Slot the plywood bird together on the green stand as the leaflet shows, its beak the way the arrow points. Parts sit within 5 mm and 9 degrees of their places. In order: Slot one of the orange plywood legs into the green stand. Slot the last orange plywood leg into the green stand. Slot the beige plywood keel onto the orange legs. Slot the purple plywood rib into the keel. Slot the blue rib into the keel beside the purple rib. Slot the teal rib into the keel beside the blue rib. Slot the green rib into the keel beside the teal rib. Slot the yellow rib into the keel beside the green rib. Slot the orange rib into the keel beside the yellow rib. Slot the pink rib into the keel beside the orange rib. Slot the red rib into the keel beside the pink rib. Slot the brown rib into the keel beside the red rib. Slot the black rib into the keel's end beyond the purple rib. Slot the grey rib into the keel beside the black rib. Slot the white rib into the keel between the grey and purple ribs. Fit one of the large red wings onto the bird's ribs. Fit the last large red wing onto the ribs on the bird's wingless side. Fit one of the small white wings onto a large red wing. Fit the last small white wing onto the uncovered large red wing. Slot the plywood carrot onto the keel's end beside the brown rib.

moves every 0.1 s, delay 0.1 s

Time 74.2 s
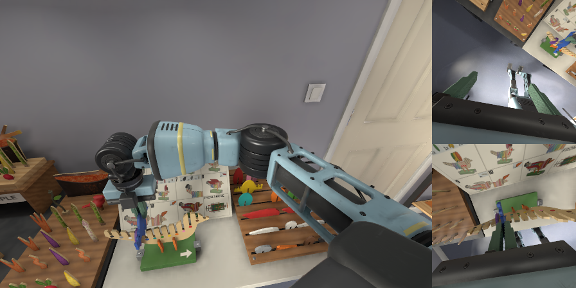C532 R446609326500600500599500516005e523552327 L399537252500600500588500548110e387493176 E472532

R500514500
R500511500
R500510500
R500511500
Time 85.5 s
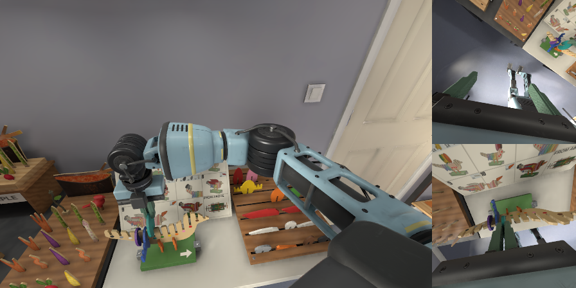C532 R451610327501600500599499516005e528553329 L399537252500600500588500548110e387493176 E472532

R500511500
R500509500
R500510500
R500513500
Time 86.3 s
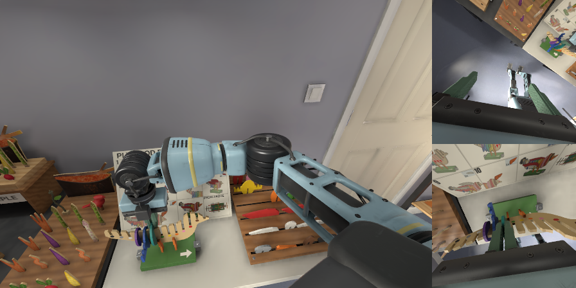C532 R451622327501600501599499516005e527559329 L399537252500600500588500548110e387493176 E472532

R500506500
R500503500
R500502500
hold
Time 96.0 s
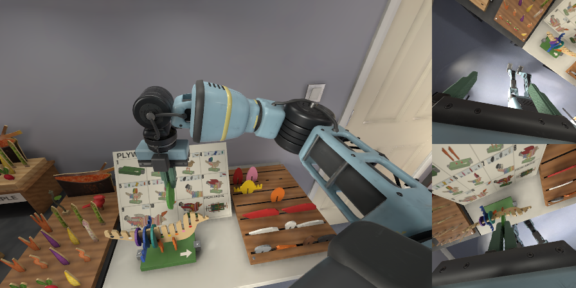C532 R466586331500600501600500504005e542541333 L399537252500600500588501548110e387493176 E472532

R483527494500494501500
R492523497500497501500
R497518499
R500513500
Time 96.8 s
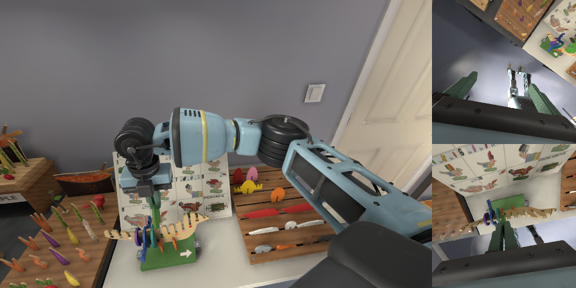C532 R457600328499600501599501515005e534549331 L399537252500600500588500548110e387493176 E472532

hold
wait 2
R500506501499499499500
R500512501
R500516500
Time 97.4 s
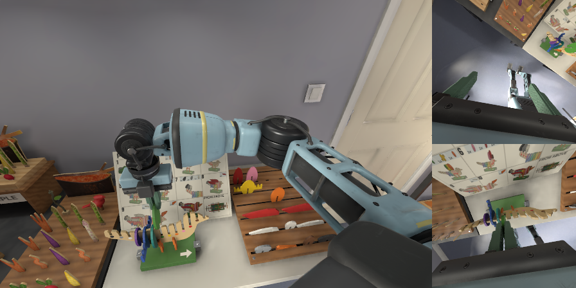C532 R457601328500600500599500516005e534549331 L399537252500600500588500548110e387493176 E472532

R500517500
R500517500
R500516500
R500514500
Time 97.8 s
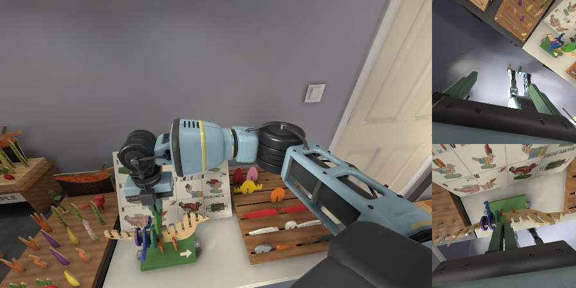C532 R457608328500600500599500516005e533553331 L399537252500600500588500548110e387493176 E472532

R500511500
R500509500
R500510500
R500513500
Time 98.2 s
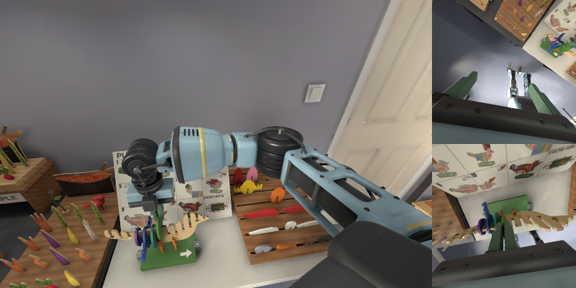C532 R457614328500600500599500516005e533556331 L399537252500600500588500548110e387493176 E472532

R500516499
R500516499
R500514499
R500510500
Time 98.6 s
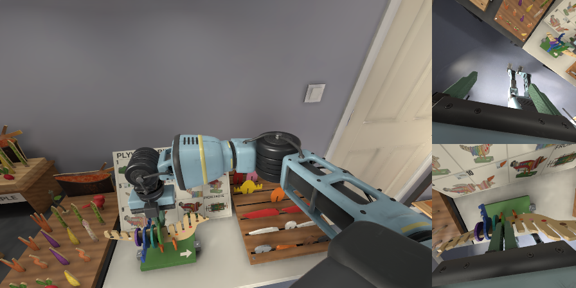C532 R457620327500600500599500516005e533559331 L399537252500600500588500548110e387493176 E472532

R500506500501500500500
R500504500
hold
hold
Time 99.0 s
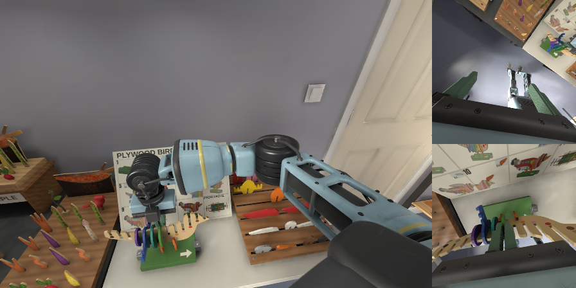C532 R457623327500600501599500516005e533561330 L399537252500600500588500548110e387493176 E472532

hold
R500500500500501500510
R500500500500501500505
R500500500500500500500
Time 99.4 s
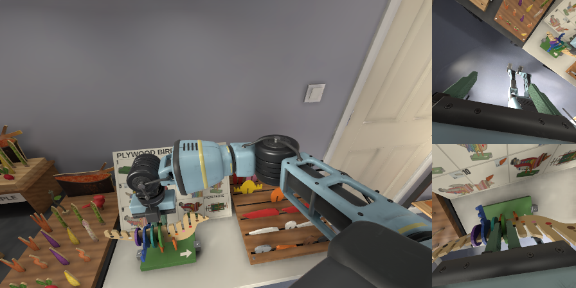C532 R457623327500600501599500515014e533561330 L399537252500600500588500548110e387493176 E472532

hold
R500495500
R500485500
R500477500
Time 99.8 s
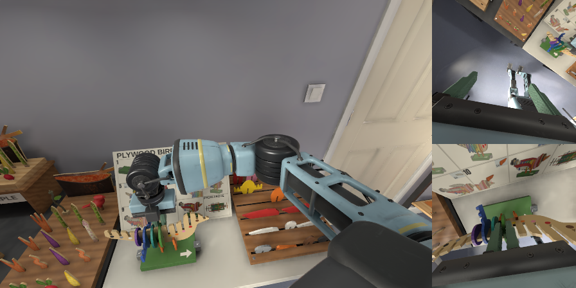C532 R457622327500600501599500516010e533560330 L399537252500600500588500548110e387493176 E472532

R500475500
R506473503500503500500
R517469509499507500500
R527472514499512500500
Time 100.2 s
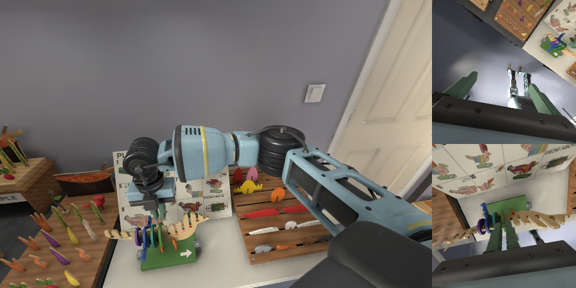C532 R459610328500600501599500512010e534555331 L399537252500600500588500548110e388493176 E472532

R536481518499516500500
R541490520499518500518
R542495521499519500500e541495504
R541498521499519500500
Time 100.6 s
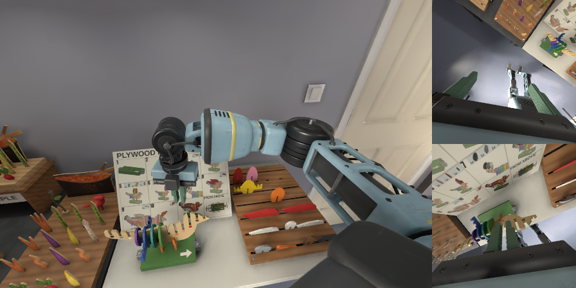C532 R474603336500600499599500488016e549551334 L399537252500600500588500548110e387493176 E472532

R541500520500519500500
R542500520500519500500
R542500521499519500500
R540501521499519500500
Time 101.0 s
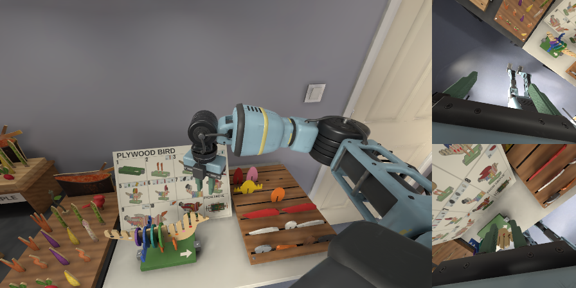C532 R493602345499600499592501460028e567550334 L399537252500600500588500548110e387493176 E472532

R539501522499519500500
R537501523499519500500
R536502524500519500500
R534503524500519500500
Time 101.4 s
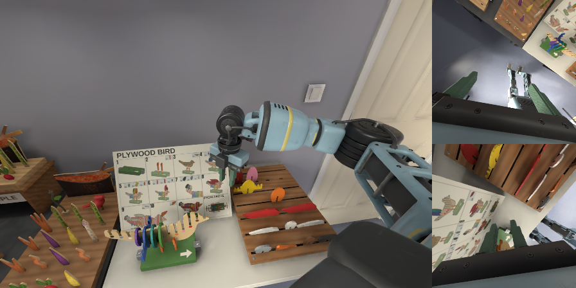C532 R509603355498600498576500435028e581551331 L399537252500600500588500548110e387493176 E472532

R532504525499519500500e519498493
R530505527499519500500
R528505528500518501500
R526506529501518501500
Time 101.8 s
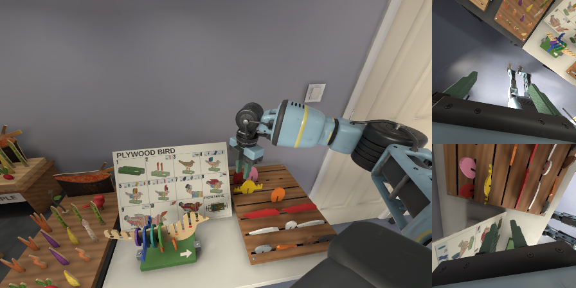C532 R523605366497600497555499416028e590551328 L399537252500600500588500548110e387493176 E472532

R524509529500519500500
R523516529500519500500
R522524529500518501500
R518531524500515501500
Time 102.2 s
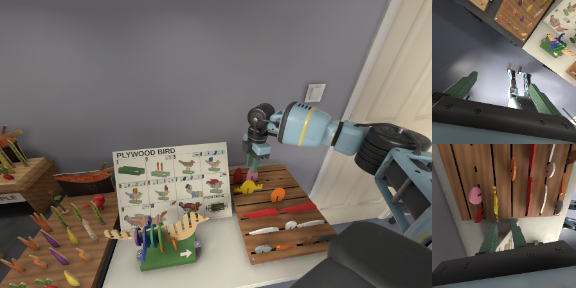C532 R534610379496600499529500404028e592553327 L399537252500600500588500548110e387493176 E472532

R512535516500511500500
R505532508501506500500
R501525503501502500500
R500516501
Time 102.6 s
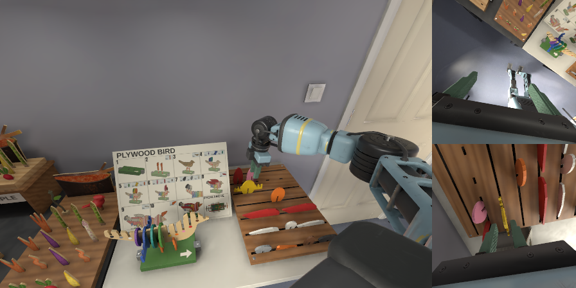C532 R538624385495600499515500401028e590558327 L399537252500600500588500548110e387493176 E472532

R500509500
R499504500
R499502500
R500501500
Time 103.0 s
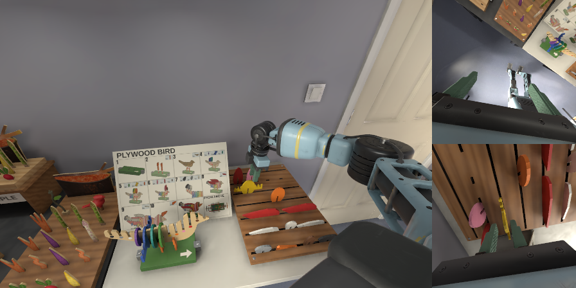C532 R538628385495600499515500401028e590560327 L399536252500600500588500548110e387493176 E472532

hold
hold
hold
R500507500
R501513500
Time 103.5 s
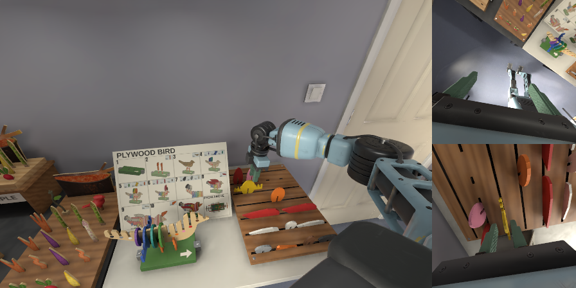C532 R538628385495600500515500401028e590560327 L399537252500600500588500548110e387493176 E472532

R500517500
R499516500
R499513499
R500508500
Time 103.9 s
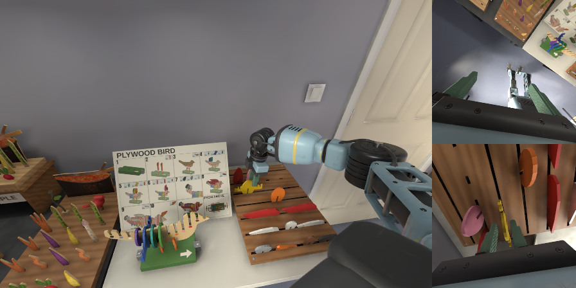C532 R538635385495600499516500401028e589563327 L399537252500600500588500548110e387493176 E472532

R500505500e498498501
R500503500
hold
hold
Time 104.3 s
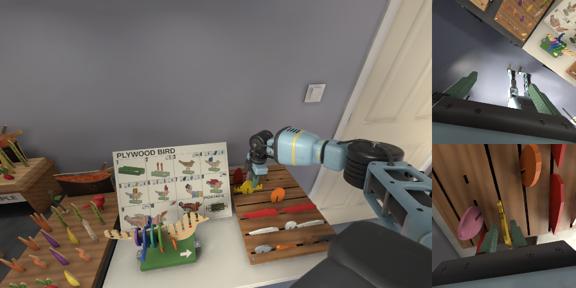C532 R538637385495600500516500401028e588563328 L399537252500600500588500548110e387493176 E472532

R500500500499500500472
hold
hold
hold
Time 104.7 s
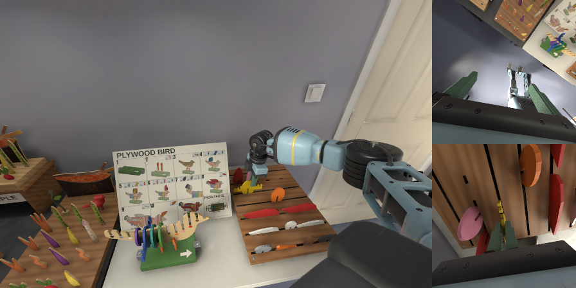C532 R538637385495600499515499401005e587563328 L399537252500600500588500548110e387493176 E472532

R500499500
R500494500
R500488500
R501484500
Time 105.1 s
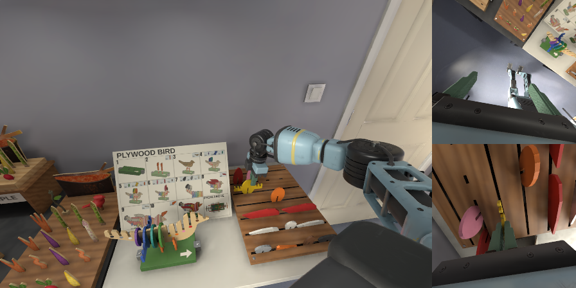C532 R538635385495600499516499401005e588563328 L399537252500600500588500548110e387493176 E472532

R501481500
R500473499
R499463498500499499500
R498454495500496499500
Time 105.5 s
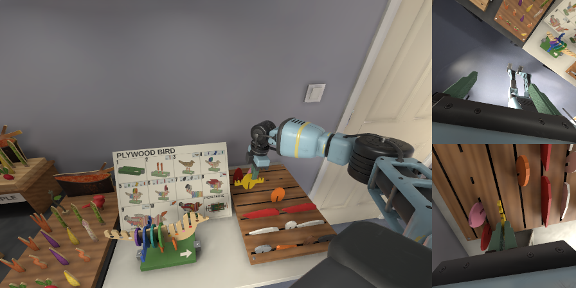C532 R538625385495600499516499401005e589559328 L399537252500600500588500548110e387493176 E472532

R496449491500494500500
R491450485500490500500
R486454480500487500500
R482462476500484500500
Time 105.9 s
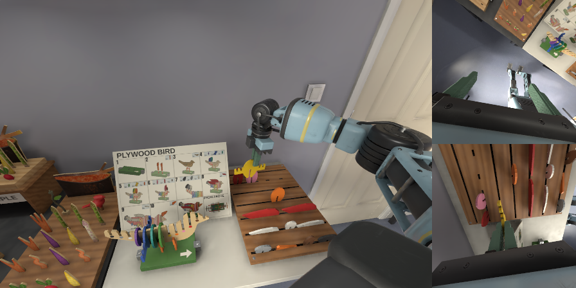C532 R535604380496600499527500404005e592552327 L399537252500600500588500548110e387493176 E472532

R479470473499482500500
R477479472499481500500
R476483473500482500500e493491503
R474487473500482500500e490491504
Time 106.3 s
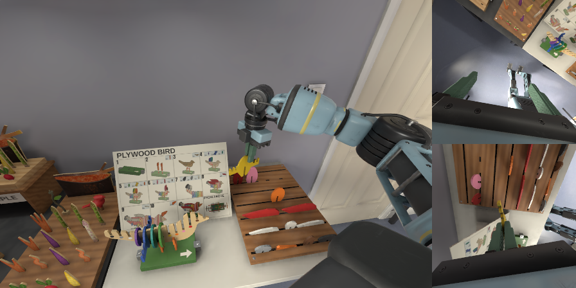C532 R526592368496600498552500415005e592548327 L399537252500600500588500548110e387493176 E472532

R472489474500481500500
R471491476500481500500
R469492477499482500500
R467494477499482500500
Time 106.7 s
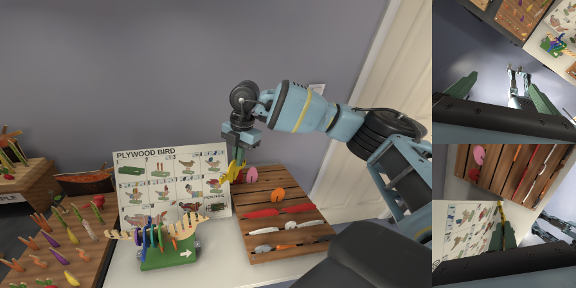C532 R514587357497600497574500432005e586545329 L399537252500600500588500548110e387493176 E472532

R466496478500482500500
R465497479500482500500
R464498480500482500500
R462500480500482501500e468496505
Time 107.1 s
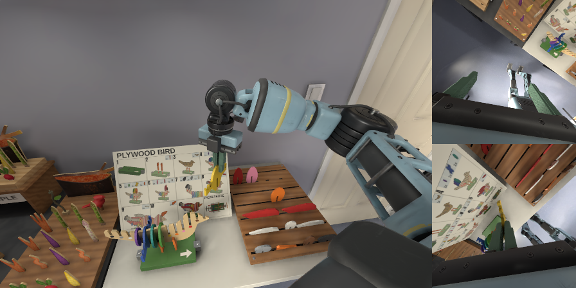C532 R499585348498600496589500455005e575544333 L399537252500600500588501548110e387493176 E472532

R462500481500481501500
R462500481500481500500
R462502480500482500500
R462504480500482500500
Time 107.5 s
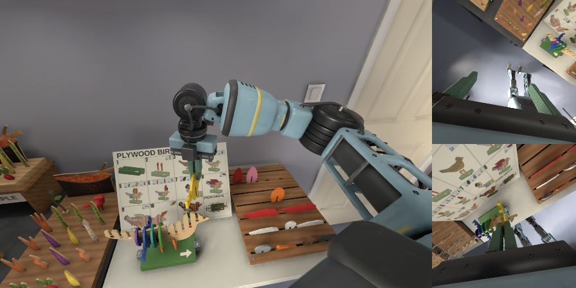C532 R482586339499600495598500482005e560543334 L399537252500600500588501548110e387493176 E472532

R463506481500482500500
R466512482500483501500
R470517484500486501500
R480521488500491500500
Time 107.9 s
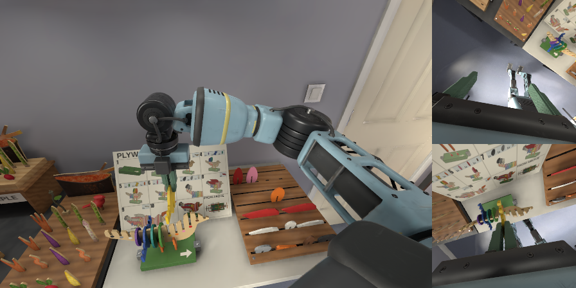C532 R467589331500600495600500508005e544544334 L399537252500600500588501548110e387493176 E472532

R489521493501495500500
R496517497
R499513499500499501500
R500508500
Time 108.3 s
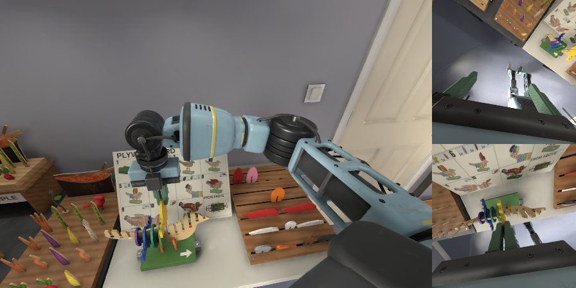C532 R462598328500600496599500515005e538548333 L399537252500600500588500548110e387493176 E472532

R501505500
R500502500
R500501500
hold
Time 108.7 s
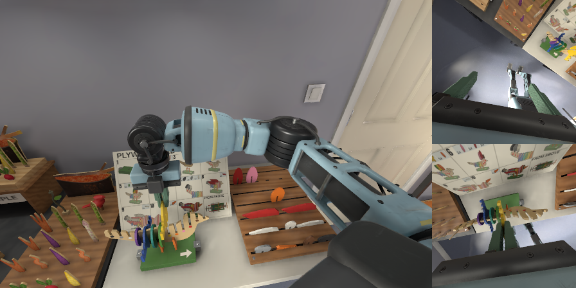C532 R462600328500600496599501515005e539550333 L399537252500600500588500548110e387493176 E472532

hold
R500500500
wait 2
R500506500499500499500
R500512501498499499500
R500516501499499499500
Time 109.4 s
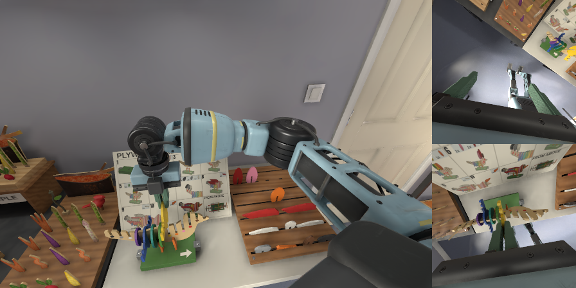C532 R462601328501600495599500515005e539550333 L399537252500600500588500548110e387493176 E472532

R500517501
R500518500
R500517500
R500514499
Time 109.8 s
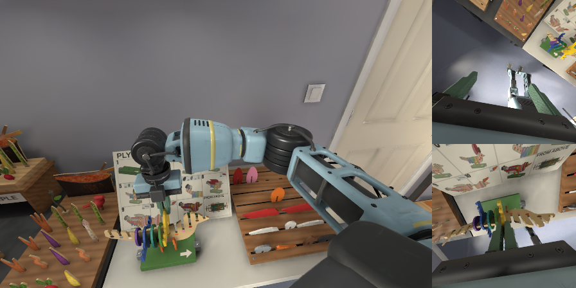C532 R462609329501600495599499516005e538554332 L399537252500600500588500548110e387493176 E472532

R500511500
R500509500
R500509500
R500513499
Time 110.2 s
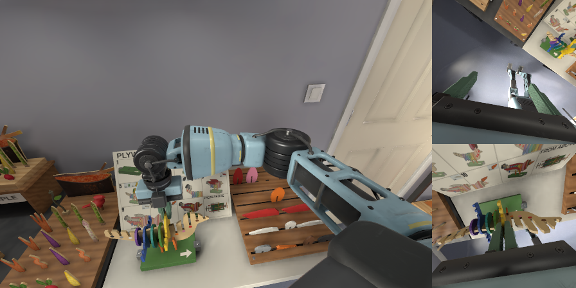C532 R462614329501600495599500516005e538557332 L399537252500600500588500548110e387493176 E472532

R500516499
R500516499
R500514500501501500500e500503500
R500511500
